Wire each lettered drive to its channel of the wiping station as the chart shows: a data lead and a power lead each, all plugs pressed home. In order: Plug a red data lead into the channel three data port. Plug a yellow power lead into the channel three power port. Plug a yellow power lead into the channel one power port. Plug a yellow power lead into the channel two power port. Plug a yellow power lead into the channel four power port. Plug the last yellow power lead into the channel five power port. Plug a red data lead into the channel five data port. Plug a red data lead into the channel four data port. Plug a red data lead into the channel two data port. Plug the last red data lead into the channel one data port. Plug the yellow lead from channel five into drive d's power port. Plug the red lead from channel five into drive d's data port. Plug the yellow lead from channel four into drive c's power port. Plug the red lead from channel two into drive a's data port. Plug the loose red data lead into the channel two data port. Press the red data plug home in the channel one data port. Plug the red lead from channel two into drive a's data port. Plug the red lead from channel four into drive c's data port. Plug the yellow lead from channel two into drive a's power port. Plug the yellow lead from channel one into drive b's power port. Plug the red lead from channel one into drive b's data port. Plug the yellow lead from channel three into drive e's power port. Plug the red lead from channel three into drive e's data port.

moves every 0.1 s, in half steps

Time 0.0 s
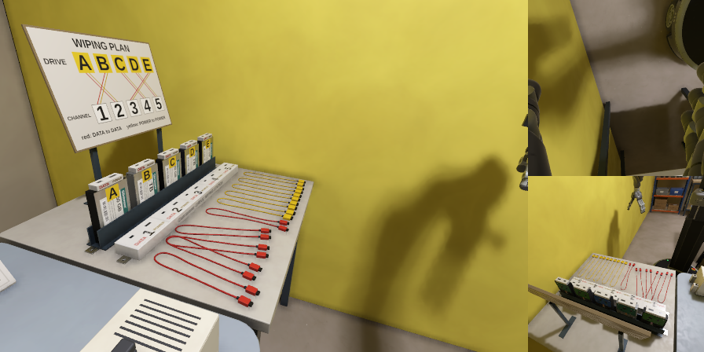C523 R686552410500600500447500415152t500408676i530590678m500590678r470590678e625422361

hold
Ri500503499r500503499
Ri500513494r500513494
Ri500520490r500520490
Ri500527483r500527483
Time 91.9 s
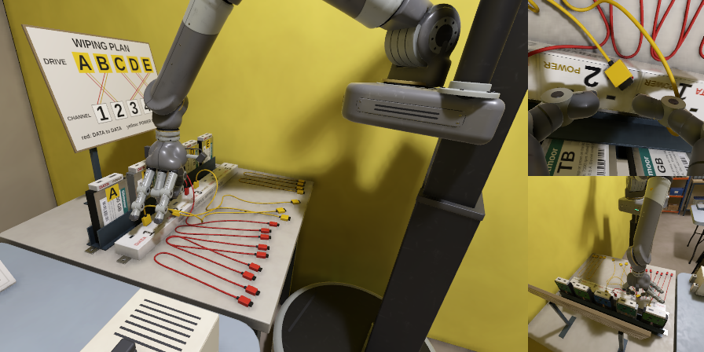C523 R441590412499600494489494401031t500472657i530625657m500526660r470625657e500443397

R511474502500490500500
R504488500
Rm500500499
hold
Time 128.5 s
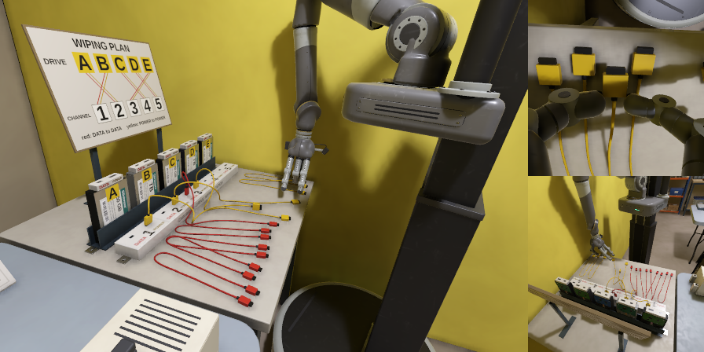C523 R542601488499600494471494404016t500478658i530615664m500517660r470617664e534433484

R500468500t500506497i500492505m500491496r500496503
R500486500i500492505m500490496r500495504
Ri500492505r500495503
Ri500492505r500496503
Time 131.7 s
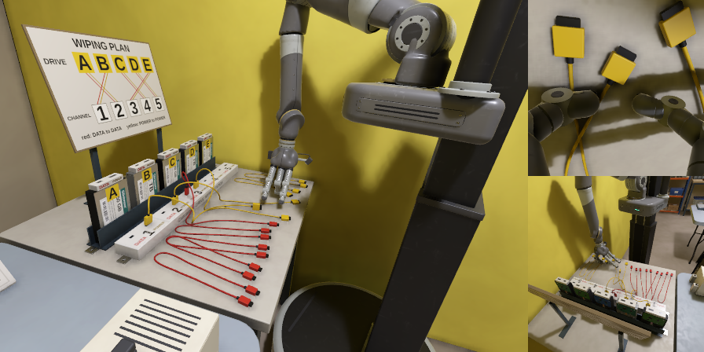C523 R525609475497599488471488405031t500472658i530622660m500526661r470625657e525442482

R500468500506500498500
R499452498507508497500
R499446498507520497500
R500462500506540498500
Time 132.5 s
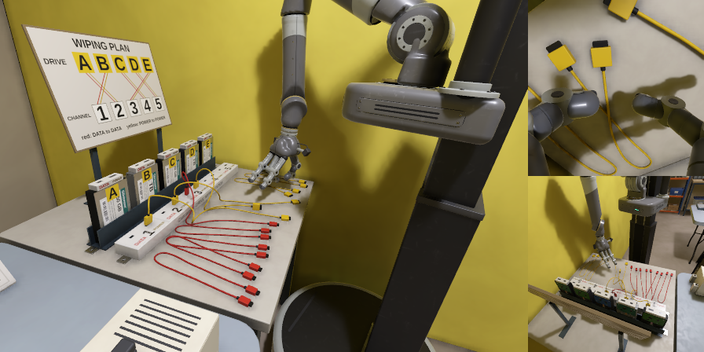C523 R524597475495600496424494435031t500472658i530622659m500526661r470625657e525430473

R502498499500570500500
R500498500500568500500
R500498500500568500500
R500498500500568500500
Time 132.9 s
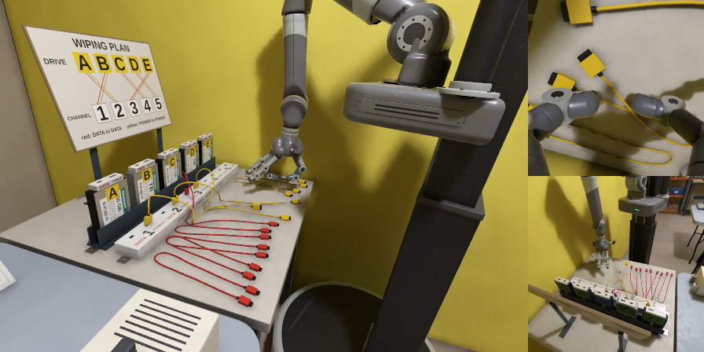C523 R525597475494600500401494491031t500472658i530622659m500526661r470625657e525429473

R500498500500568500500
R502498499500570500500
R502498499500570500500
R500498500500568500500
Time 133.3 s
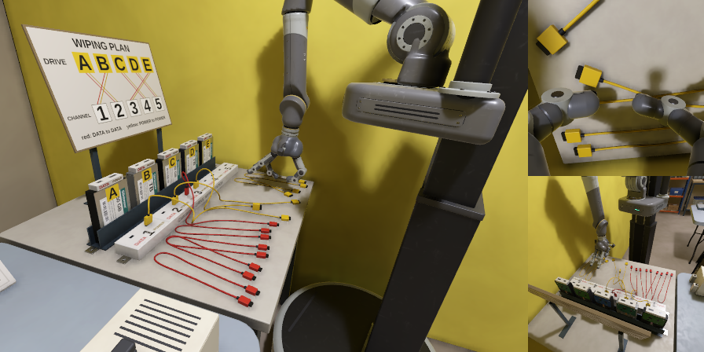C523 R525596475495600503411494545031t500472658i530622659m500526661r470625657e525429473

R498498501501568502500
R500498500501568502500
R500498500500568500500
R498498501500568500500
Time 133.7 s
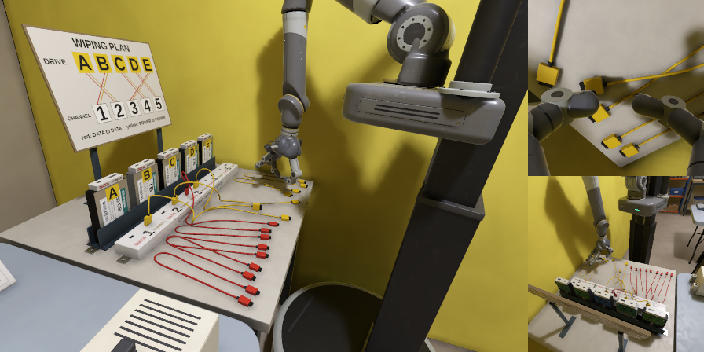C523 R525596475497600505447494585031t500472658i530622659m500526661r470625657e526428473

R498498501500568500500
R500498500500568500500
R500498500500568500500
R500498500500566500500
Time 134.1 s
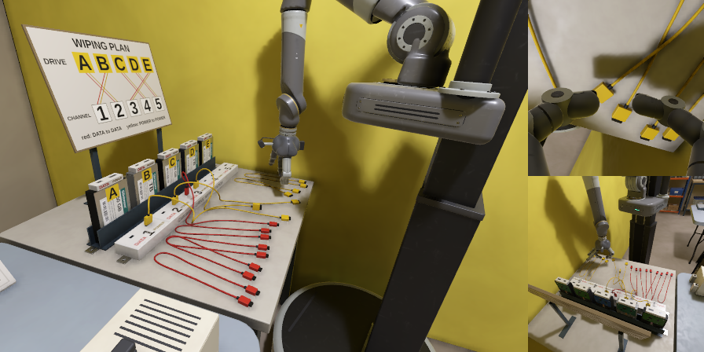C523 R525596476500600506498494600031t500472658i530622659m500526661r470625657e525428472

R500498500500560500500
R500498500500544500500
R500498500500528500500
R500500500500512500500
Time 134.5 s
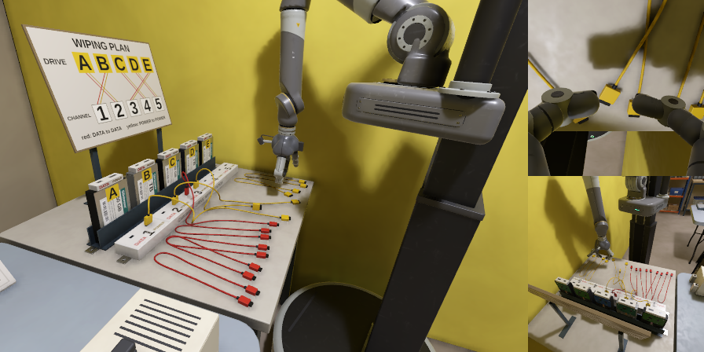C523 R525595476502600506529494596031t500472658i530622659m500526661r470625657e525427471

hold
hold
hold
R502508499500506500500
R508518499500514500500
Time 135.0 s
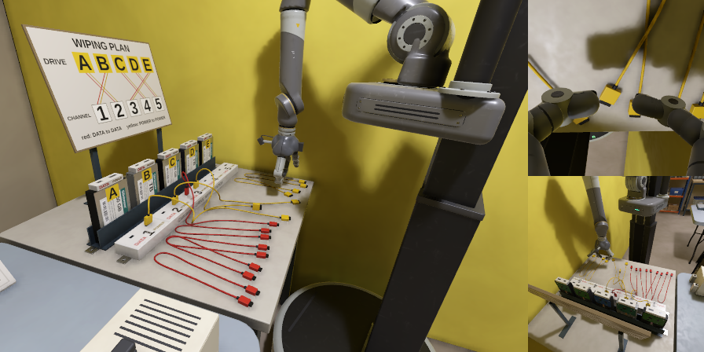C523 R525596475502600506531494595031t500472658i530622659m500526661r470625657e525428472

R514532499500526500500
R518544497500534500500
R518548497500536500500
R518544497500532500500
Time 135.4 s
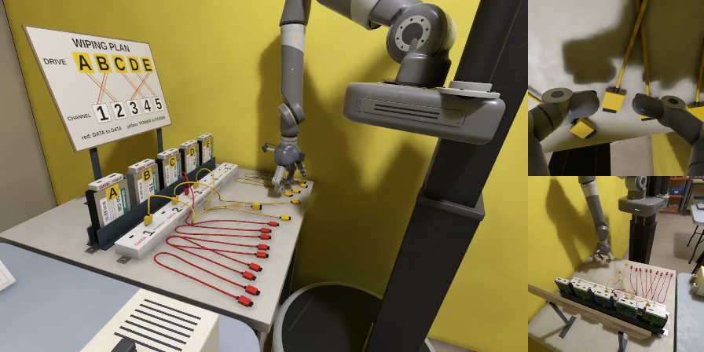C523 R529605475504600505552494585031t500472658i530622659m500526661r470625657e526438480

R510530498501518502500
R504518499
hold
hold
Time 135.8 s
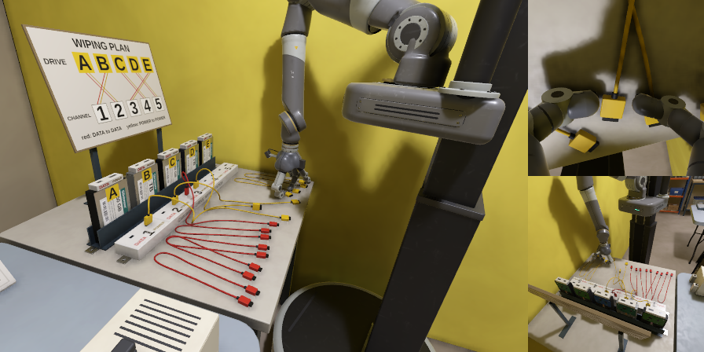C523 R530610475503600505559494581031t500472658i530622659m500526661r470625657e527443484

hold
R500500500
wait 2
R502500499t500504500i500503498m500495500
Rt500505500
Rm500494500
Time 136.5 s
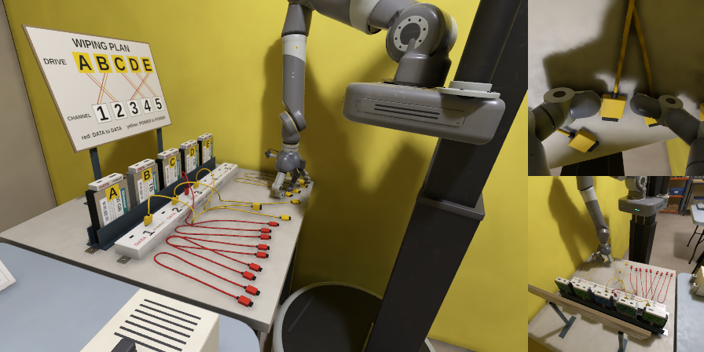C523 R530610475503600505559494581027t500473658i530623658m500524661r470625657e528443484

Rt500503500m500494500
Rt500503500m500494500
Rt500503500m500494500
Rt500501499i500499501m500496498
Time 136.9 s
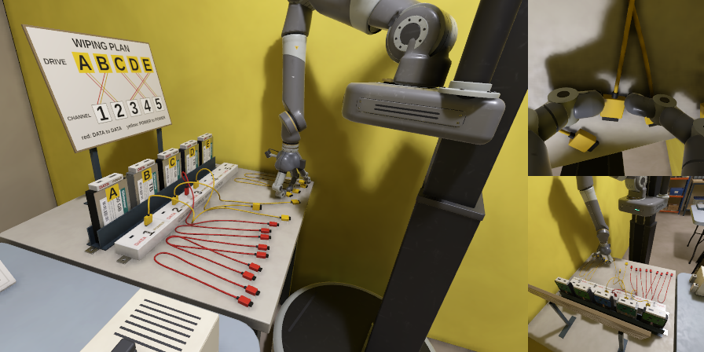C523 R530610475503600505559494581018t500477659i530624657m500518661r470625657e528443484

Rt500501498i500496503m500495496r500498502
R499500498t500504498i500494505m500493496r500497503
R499490498i500494505m500494498r500496503
R500474500t500505498i500495504r500497503
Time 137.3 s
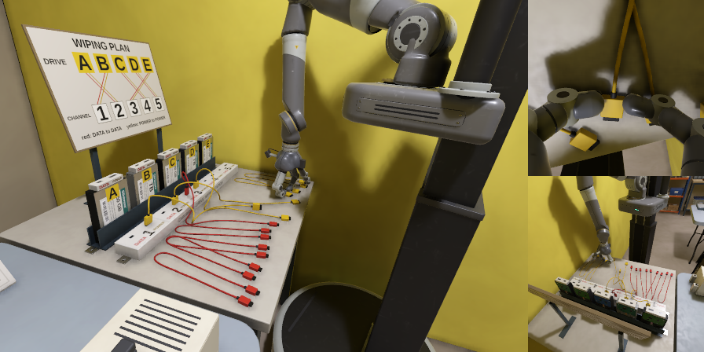C523 R530609474503600505559494581017t500477658i530619661m500516660r470621660e528442484

R501454502i500495504m500493498r500497503
R499442503t500505497i500495504m500492496r500495504
R500450500t500506497i500495503m500491496r500497502
R500468500
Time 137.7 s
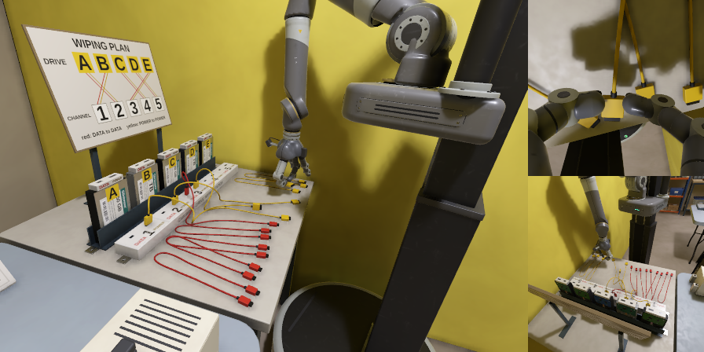C523 R530598475503600505559494581016t500477658i530613666m500516661r470614666e529430478

R500486500t500507497i500496502m500489495r500502498
hold
Rt500508496i500497503m500488494r500503498
Rt500509496i500497503m500487493
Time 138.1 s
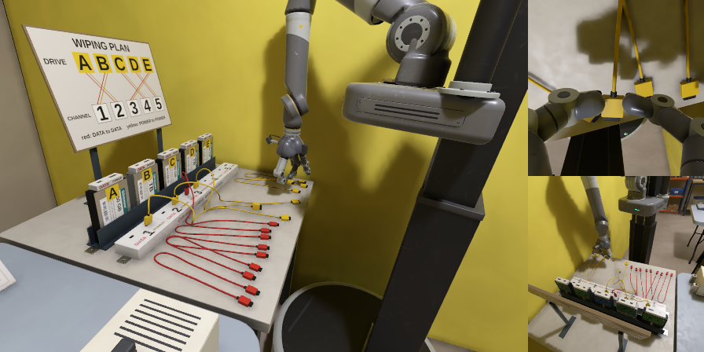C523 R530596475503600505559494581016t500477658i530610668m500516661r470611668e529428477

R498496501t500509495i500496503m500486492r500503498
R486486501502490499500
R471472503502474499500t500510495m500485492r500499501
R450456504502456499500t500511494i500497501m500484491r500498501
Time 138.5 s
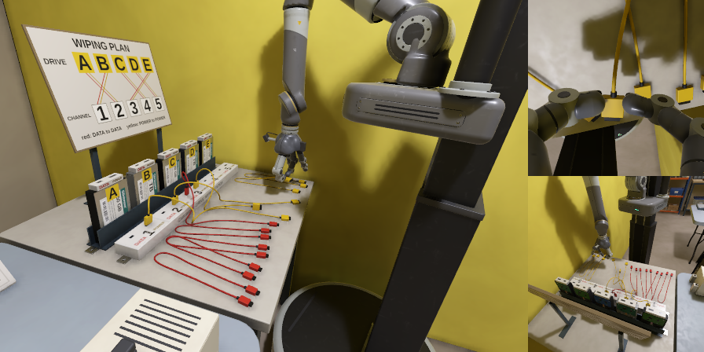C523 R528594475503600506554494584016t500477658i530606671m500516661r470614666e527425471

R436446506502440499500
R436460508502432499500t500512494i500496502m500483490r500498501
R445480508502430499500i500496502m500482490r500494503
R452494510501430502500t500513493i500495503m500481489r500493504
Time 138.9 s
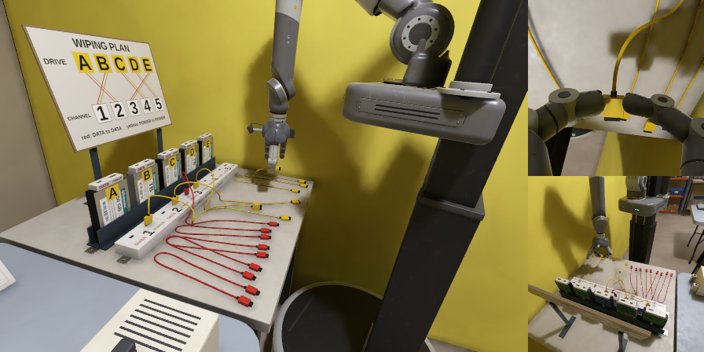C523 R513585476500600508503492600016t500477659i530602673m500516661r470609669e523418457

R454500509501430502500i500496502r500492505
R454502509501432502500i500496502m500480488r500492505
R454502509501432502500
R457500510501432502500
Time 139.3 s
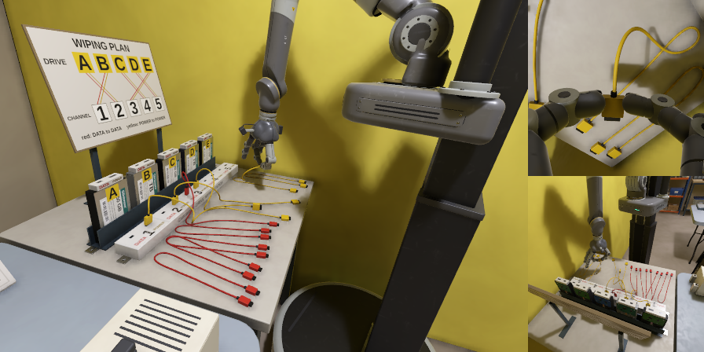C523 R503585479494600507451491586016t500477659i530597675m500516661r470600674e523419459

R457500510499432503500i500498501
R457500510499432503500
R455502511500432504500
R455502511499430503500
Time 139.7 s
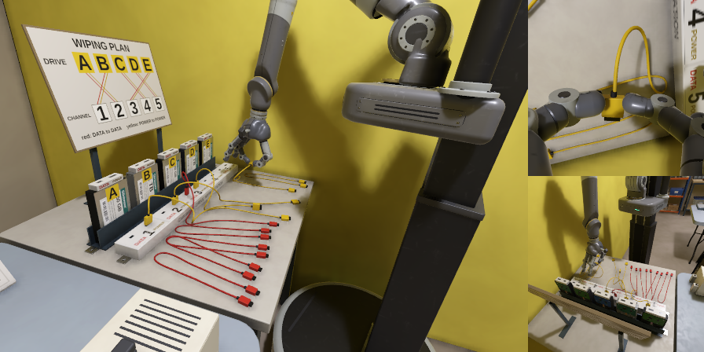C523 R493585481490599502413490548016t500477659i530595676m500516661r470599675e526422466

R455500511499430503500
R455500511499432503500
R455500511499432503500
R454502509497432503500
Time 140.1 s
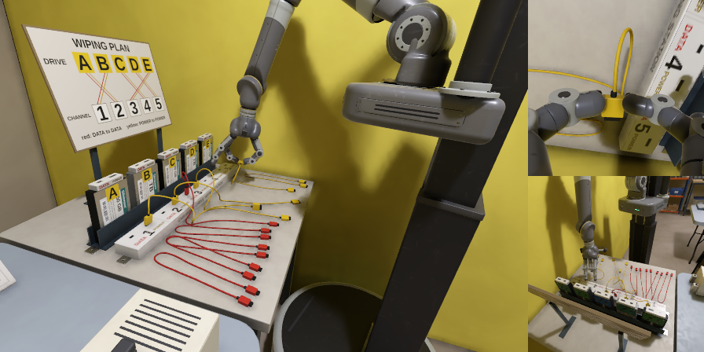C523 R483585483490599496401489496016t500477659i530595676m500516661r470599675e529426475

R452502510496432501500
R455500511498432501500
R454500509498432501500
R454502509498432501500
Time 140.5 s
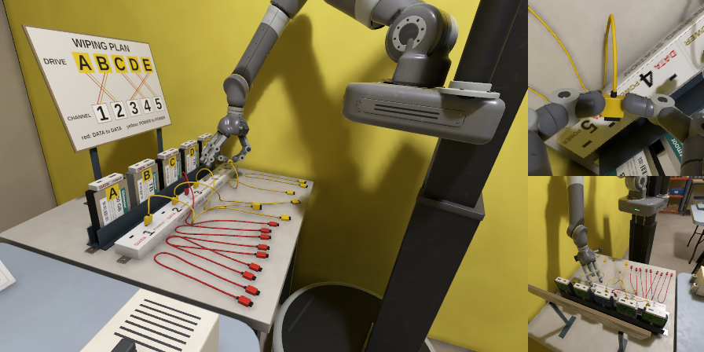C523 R472585485493599489417489445016t500477659i530595676m500516661r470599675e532435484

R452502510496430501500
R452502510496430501500
R456502509498432501500
R469506503496438495500
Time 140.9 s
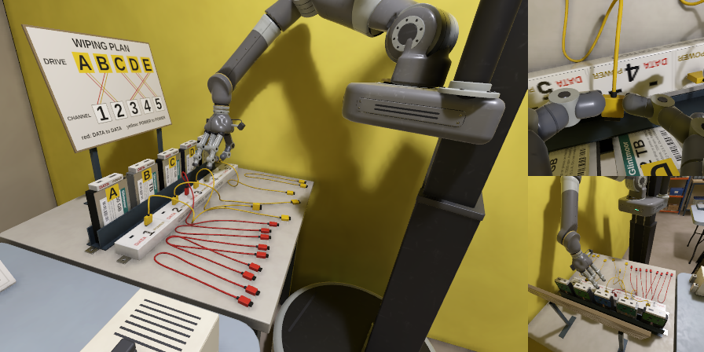C523 R462586487500599485457487411016t500477659i530595676m500516661r470599675e530446488

R489512498493446488500
R525522488487462473500
R556532478485476461500
R565542475486484458500
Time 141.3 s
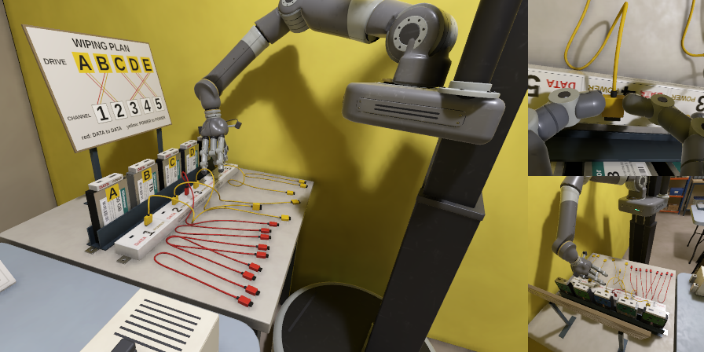C523 R465589485520596480483483403016t500477659i530595676m500516661r470599675e522458485

R558546477488488464500
R534548487493492477500
R508544499
R491522504504504505500
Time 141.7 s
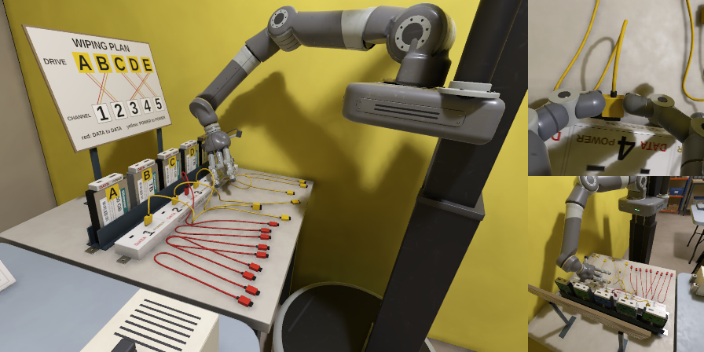C523 R475599482542587475487479403016t500477659i530595676m500516661r470599675e516472481

R481498505507508512500
R481486505509510518500
R481484507513512523500
R483484507514514525500e530446523
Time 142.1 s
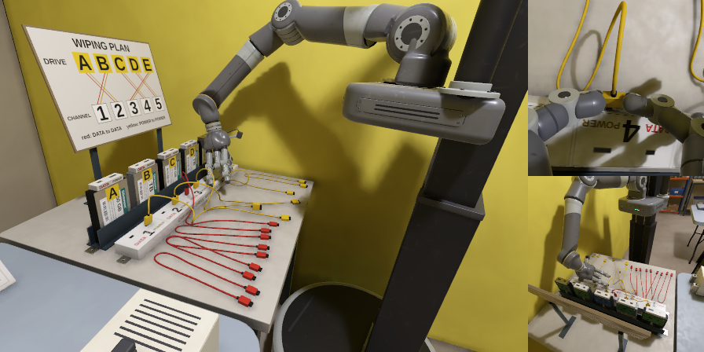C523 R471599483529593479482484403016t500477659i530595676m500516661r470599675e520465484

R484484504514514525500e531450520
R486482501511510522500e524454512
R486482503509508518500
R483480507508506510500
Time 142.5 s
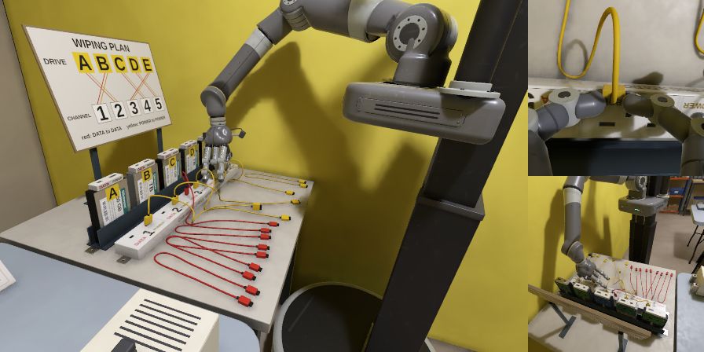C523 R467595484512598486476490404016t500477659i530595676m500516661r470599675e525454487

R480480508508504503500
R463484510509504501500
R454490514512504498500
R459494512512502498500
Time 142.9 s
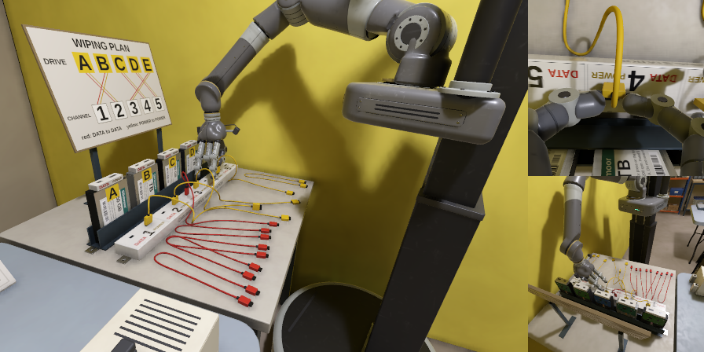C523 R461592486511599492473495404016t500477659i530595676m500516661r470599675e521453482

R472498506508502499500
R491498504
hold
R500500500
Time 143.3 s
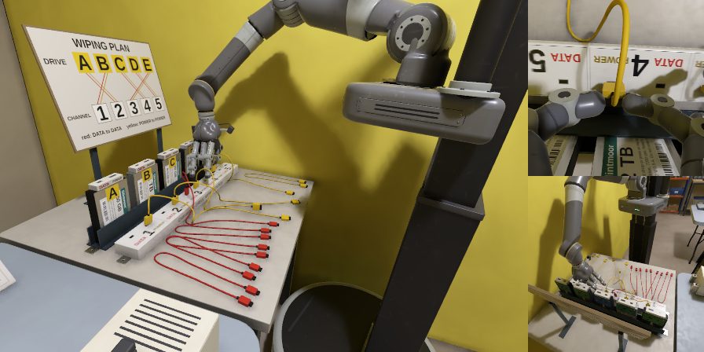C523 R456591488512599496471500404016t500477659i530595676m500516661r470599675e518454480

hold
R500500500501498502500t500514492i500499500m500480489
R500506500505500509500
R501510497508500514500
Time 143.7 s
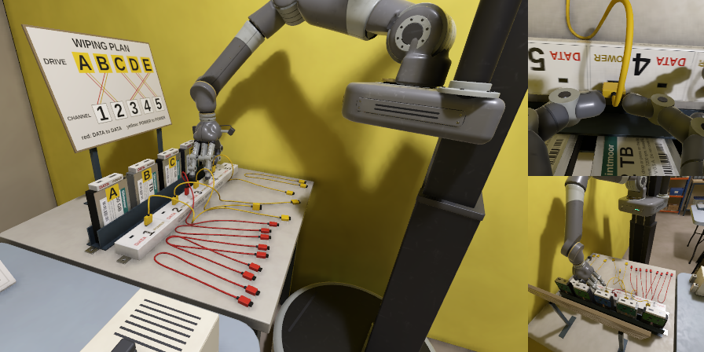C523 R456593488508600499472501404016t500478659i530594676m500517661r470599675e518453479

R500510496506500510500
R497506499
R498504501
hold
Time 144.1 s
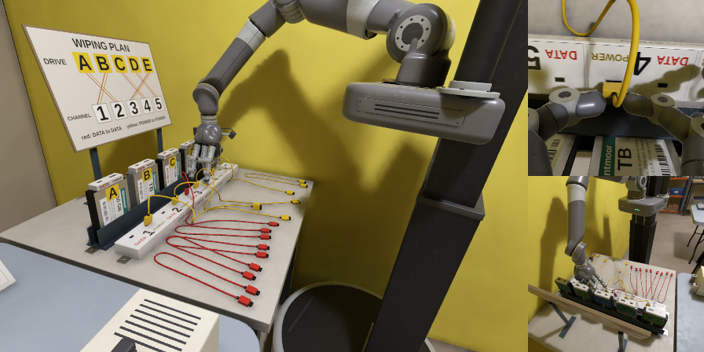C523 R456594487505600501472502404016t500478659i530594676m500517662r470599675e518451479

hold
hold
R500502500
R500504500
R500504500
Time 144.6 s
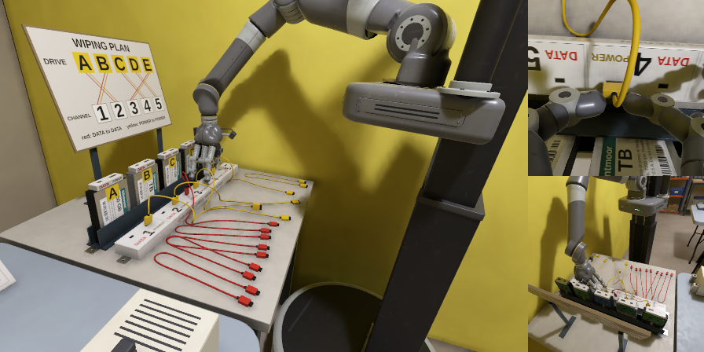C523 R456594487504600501472502404016t500478659i530594676m500517662r470599675e518452479

R498504501
R498506501
R500506500t500509497m500489495
R500506500
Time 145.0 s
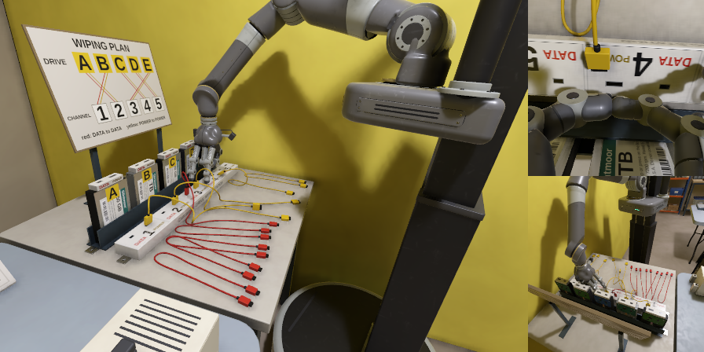C523 R456595487505600501472502404000t500486654i530594676m500504655r470599675e518453479

R500506500t500501503i500531481m500501505r500526482
Rt500502502m500502504
Rt500504502
Rt500505500
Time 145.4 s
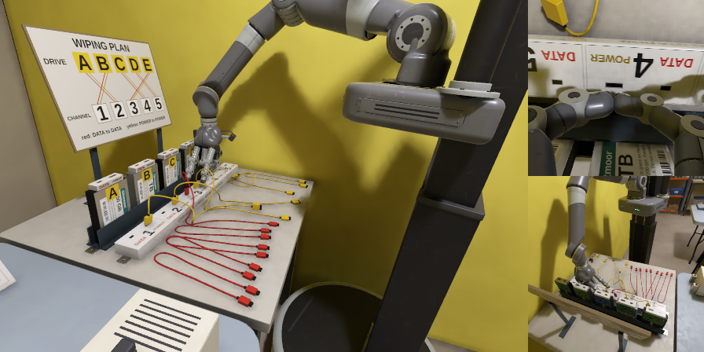C523 R455596487505600501472502404000t500486658i530621660m500506660r470621660e518453479

Rt500502499i500500499m500497499r500501499
Ri500495505m500496498r500497503
Rt500501498i500493506r500495504
Rt500502498i500493505r500495504
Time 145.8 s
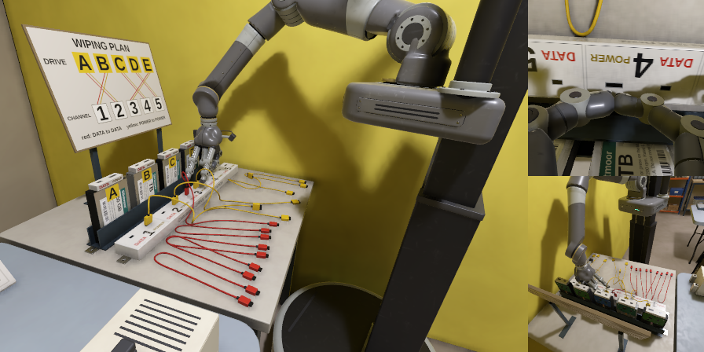C523 R456596487505600501472502404000t500487659i530620661m500507660r470621661e518453479

Ri500494505r500497503e495496491
Ri500494504e485490478
Rt500502499m500498499r500501499e480488471
Re479488469
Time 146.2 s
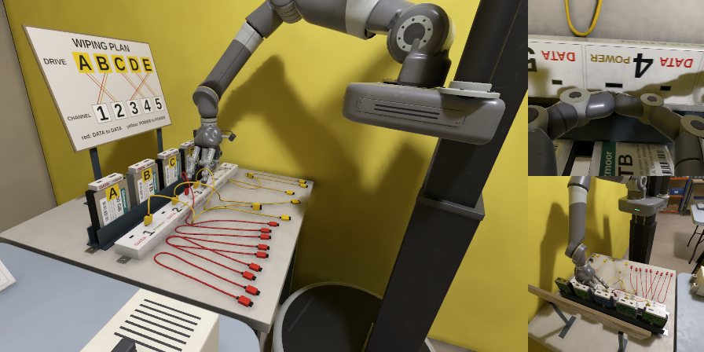C523 R455596487505600501472502404000t500487658i530612667m500507660r470617664e515452475

Rt500501499i500499501r500499501e483490472
Rr500498502e483492472
Rr500498501e481492469
Rr500500499
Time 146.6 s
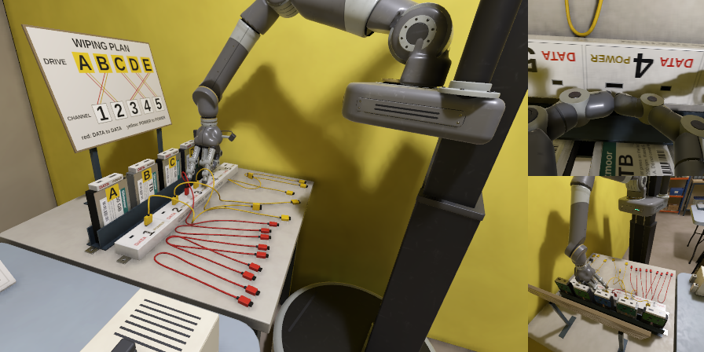C523 R455596487504600501472502404000t500487658i530611668m500507660r470615666e511450469

Ri500499500r500500499
Rr500496502
hold
hold
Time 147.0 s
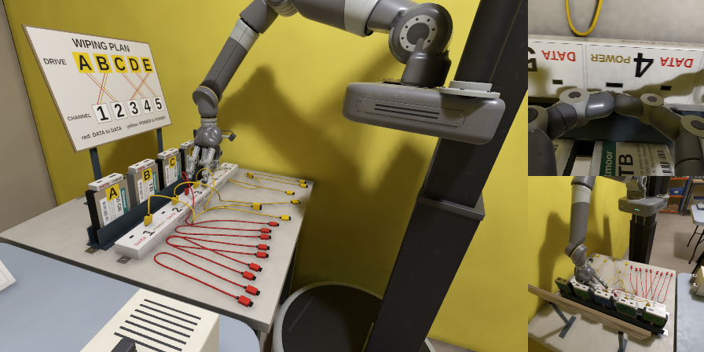C523 R456596487504600501472502404000t500487658i530610668m500507660r470611667e511450468

R502492499t500501499i500501500m500499499r500500501
R504482499t500496499i500506496m500505500r500505497
R506466500t500490500i500511492m500513500r500510493
R514454499498502501500t500488501i500513490m500516500r500512490
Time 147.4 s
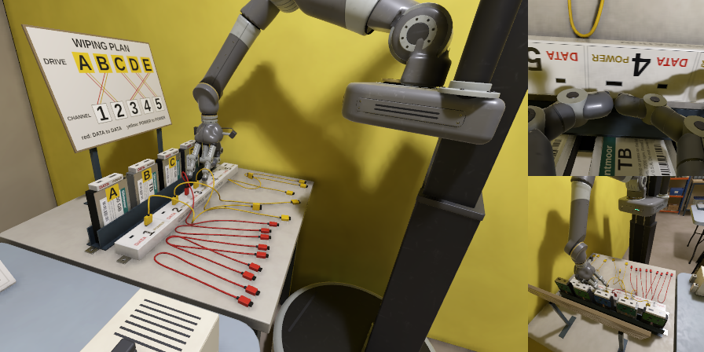C523 R456592487504600501472502404005t500483658i530616664m500511660r470616664e512446468

R539456502495512504500t500491500
R565468507492520507500
R583488521492520507500
R590508533493516505500t500501500m500500501
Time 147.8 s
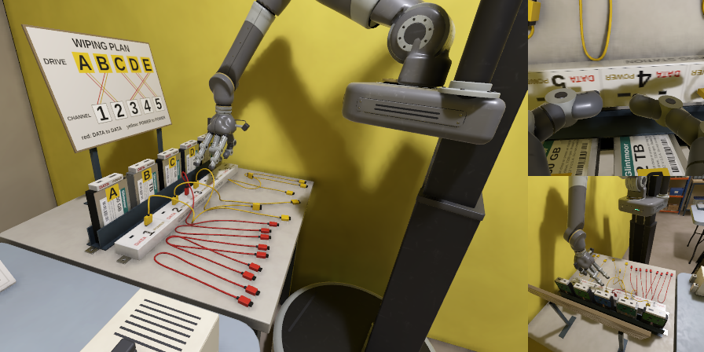C523 R469585489500600497461497408025t500475658i530625657m500523660r470624657e522434473

R590526544495510504500t500501500
R586534550m500499500
R581534548498502501500
R572530543
